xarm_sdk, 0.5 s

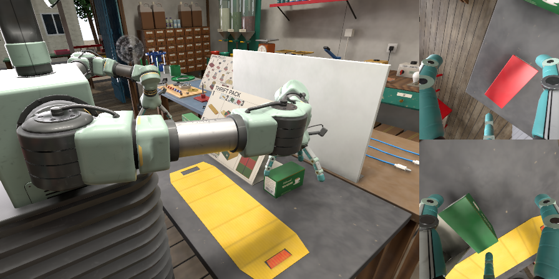R 625 -178 91, 0 -20 -98, -87 -49 10, 142, tips 0 -91 141, 79 45 141, -79 45 141. L 382 489 121, 4 40 -91, 82 -54 -20, 142, tips 0 92 140, 80 -46 141, -80 -46 141. Base. Camera 71 -599 532, 45 78 -44, 85 -52 -4
right.set_servo_cartesian([624.9, -178.0, 90.7, 174.1, -10.2, -59.6])
right.set_gripper_position(850)
right.move_thumb(0.0, -90.9, 141.4)
right.move_index(79.0, 45.3, 141.3)
right.move_middle(-79.1, 45.3, 141.3)
left.set_servo_cartesian([381.5, 489.3, 120.6, -167.4, -20.5, 52.3])
left.set_gripper_position(850)
left.move_thumb(0.0, 91.9, 140.2)
left.move_index(79.6, -46.1, 140.8)
left.move_middle(-79.8, -46.0, 140.8)
base.move(0.0, 0.0, 0.0)

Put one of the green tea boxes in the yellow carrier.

right.set_servo_cartesian([623.4, -182.2, 67.2, 174.0, -10.2, -59.0])
right.move_thumb(0.0, -80.7, 146.6)
right.move_index(59.1, 34.3, 148.9)
right.move_middle(-66.2, 38.5, 148.2)
left.set_servo_cartesian([381.7, 489.1, 120.7, -167.4, -20.5, 52.3])
left.move_thumb(0.0, 91.8, 140.3)
left.move_index(79.9, -46.4, 140.6)
left.move_middle(-79.2, -46.3, 140.6)
base.move(0.1, 0.1, 0.0)
